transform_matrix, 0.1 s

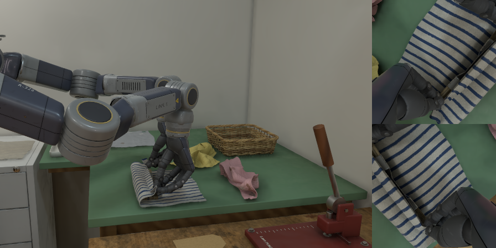R 525 -43 41, -64 -19 -75, 72 21 -66, 0, tips 15 43 124, 22 52 126, 2 48 126, -13 47 121, -28 49 109. L 531 134 42, -64 20 -74, -71 22 67, 0, tips 14 -46 125, 22 -48 125, 3 -49 126, -13 -47 121, -28 -49 110. Base. Camera 372 -865 385, 25 94 -21, 97 -26 2
right matrix: -0.281 0.718 -0.637 0.525 0.960 0.208 -0.189 -0.043 -0.003 -0.665 -0.747 0.041; gripper: 0.000; thumb: 0.015 0.043 0.124; index: 0.022 0.052 0.126; middle: 0.002 0.048 0.126; ring: -0.013 0.047 0.121; little: -0.028 0.049 0.109
left matrix: -0.297 -0.711 -0.638 0.531 -0.955 0.220 0.200 0.134 -0.002 0.668 -0.744 0.042; gripper: 0.000; thumb: 0.014 -0.046 0.125; index: 0.022 -0.048 0.125; middle: 0.003 -0.049 0.126; ring: -0.013 -0.047 0.121; little: -0.028 -0.049 0.110
base: 0.000 0.000 0.000

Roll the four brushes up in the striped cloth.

right matrix: -0.281 0.716 -0.639 0.524 0.960 0.208 -0.189 -0.043 -0.002 -0.667 -0.745 0.041; thumb: 0.021 0.081 0.102; index: 0.019 0.029 0.115; middle: 0.006 0.036 0.119; little: -0.028 0.050 0.109
left matrix: -0.297 -0.713 -0.635 0.532 -0.955 0.219 0.201 0.135 -0.004 0.666 -0.746 0.041; thumb: 0.020 -0.086 0.101; index: 0.018 -0.026 0.113; middle: 0.006 -0.035 0.119
